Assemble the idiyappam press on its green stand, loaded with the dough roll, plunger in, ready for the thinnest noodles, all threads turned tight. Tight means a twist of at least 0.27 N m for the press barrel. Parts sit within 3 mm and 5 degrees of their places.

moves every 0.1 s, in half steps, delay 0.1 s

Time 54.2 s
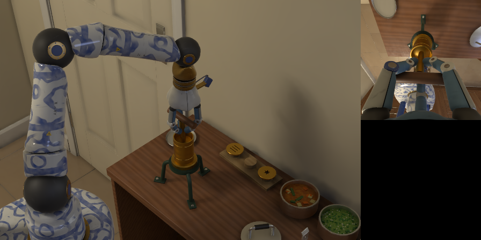C540 R495770564493600501524503403010t500485646i511506646m491506647e423689541

Rt500499500i501501500m499501500
Rt500499500i501501500m498501500
Rt500498500i501501500m498501500
Rt500495500i505503500m494503500
Rt500488500i511507500m488506500
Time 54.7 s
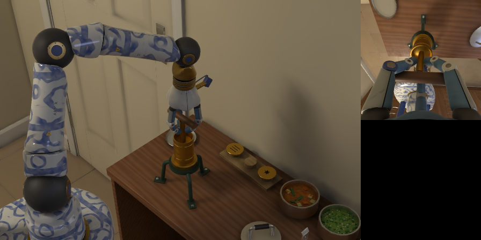C540 R495770564493600501524503403015t500482647i514508647m488507647e423689541

Rt500485500i514508500m485509500
R500500500t500484500i515509500m483509500
Rt500491500i510506500m488507500
hold
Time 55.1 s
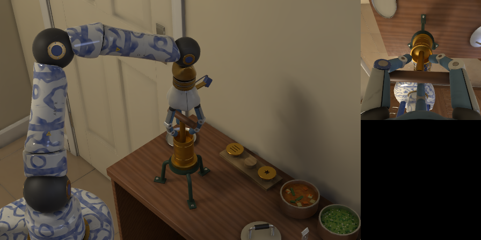C540 R495771564493600501524503403045t500467647i526515647m475515647e423689541

hold
hold
hold
hold
R501488504499500493500t500499500i501501500
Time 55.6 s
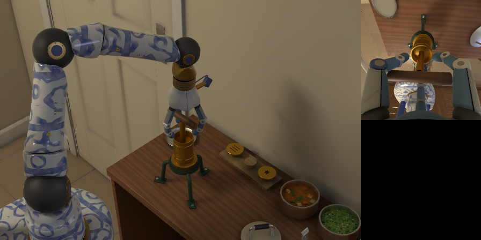C540 R495771564493600501524503403058t500463647i532518647m468518647e423689541

R503476506497500486500
R501464504
R501458501500500494500
R503442500
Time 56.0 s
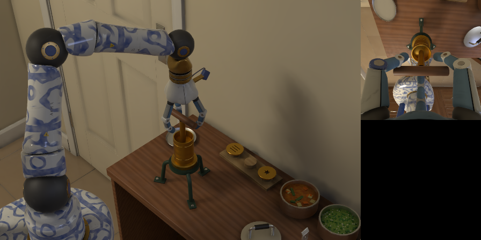C540 R495764565500600500524500403059t500463647i533519647m468519647e420687538

R497428497e494494486
R484420487e489486472
R472424478
R466436472
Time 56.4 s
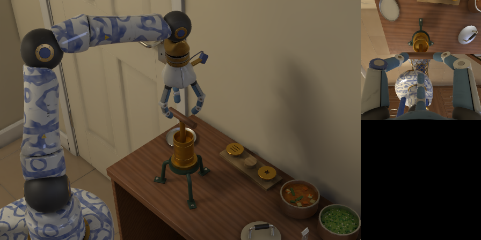C540 R493750563501600500524500403059t500463647i533519647m468519647e418685534

R470452473
R476468482
R484480487
R491490492
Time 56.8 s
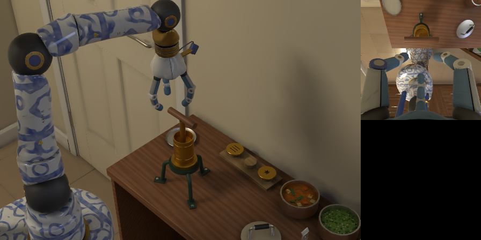C540 R488741558501600501524500403059t500462647i533519647m468519647e415681522

hold
R499500499
hold
hold
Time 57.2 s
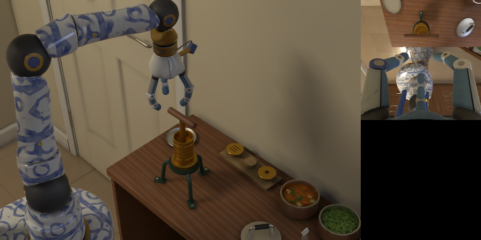C540 R487741558500600500523500403059t500462647i533519647m468519647e415680520

hold
hold
hold
hold
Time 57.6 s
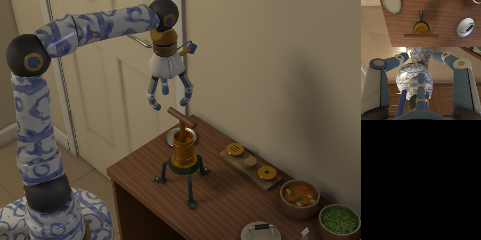C540 R487741558500600500523500403059t500462647i533519647m468519647e415680520

hold
hold
hold
hold
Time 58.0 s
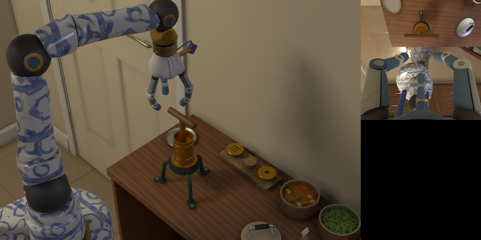C540 R487741558500600500524500403059t500462647i533519647m468519647e415680520

done
